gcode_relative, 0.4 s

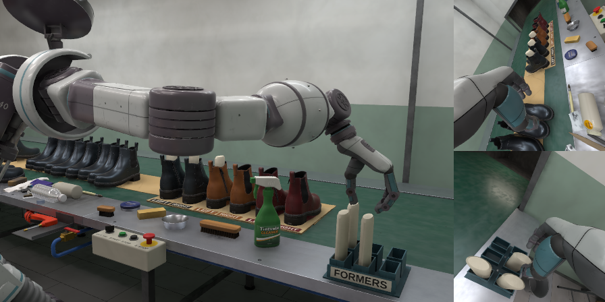R 555 -809 967, 6 10 -99, 22 -97 -8, 44, tips 22 25 153, 30 90 154, 6 90 154. L 444 539 1062, 20 17 -96, -67 74 -1, 60, tips 21 -17 153, 30 -98 155, 6 -98 154. Base. Camera -403 -1236 1253, 71 68 -16, 69 -72 1

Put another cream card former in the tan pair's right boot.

T1 G91 G1 X0.6 Y-1.0 Z-7.3 A0.0 B0.0 C0.0 S39.8
T1 M100 (thumb) -0.2 4.1 0.0
T1 M100 (index) 0.0 -2.9 0.0
T1 M100 (middle) 0.0 -3.6 0.0
T2 G91 G1 X0.0 Y0.0 Z0.0 A0.0 B0.0 C0.0 S60.1
